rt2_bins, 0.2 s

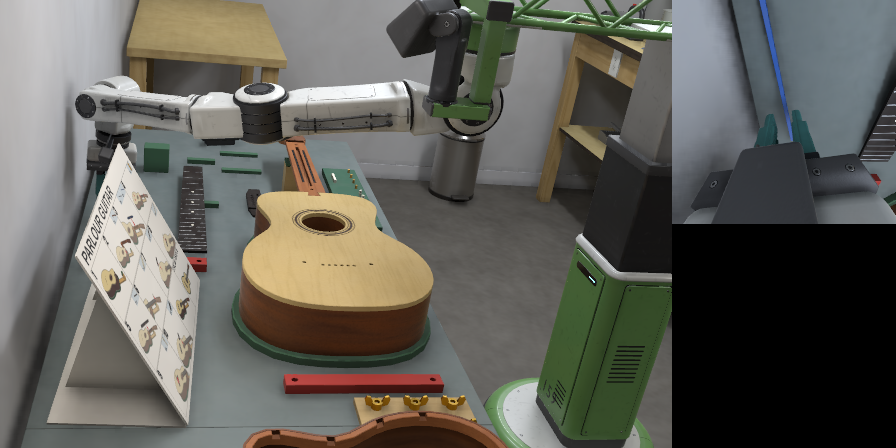R 979 -220 910, 7 1 -100, -99 -11 -7, 24. Base. Camera 852 1391 1624, -20 -89 -41, -98 16 12

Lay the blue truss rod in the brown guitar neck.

0 129 126 113 128 128 130 191 128 128 128
